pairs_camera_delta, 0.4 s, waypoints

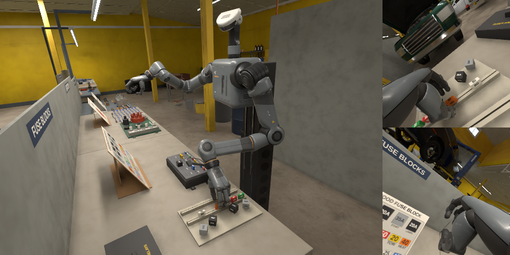R -356 -206 1221, -32 93 20, -91 -24 -35, 13, tips 17 26 108, 26 67 109, 6 44 75, -13 41 67. L 110 303 819, 8 95 30, -45 -23 86, 36, tips 17 -20 123, 26 -72 125, 6 -72 125, -13 -40 67. Base. Camera 626, -6 -94 -33

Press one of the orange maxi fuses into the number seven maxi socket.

R: position x=+0 y=+0 z=+0 grip=+1 thumb thumb_x=+0 thumb_y=+0 thumb_z=+0 index index_x=+0 index_y=+0 index_z=+0 middle middle_x=+0 middle_y=+0 middle_z=+0 ring ring_x=+0 ring_y=+0 ring_z=+0 | L: position x=+0 y=+11 z=+3 rotation rx=+0.0 ry=+0.0 rz=+0.1 grip=-14 thumb thumb_x=+0 thumb_y=-7 thumb_z=+0 index index_x=+0 index_y=+7 index_z=+0 middle middle_x=+0 middle_y=+7 middle_z=+0 ring ring_x=+0 ring_y=+0 ring_z=+0
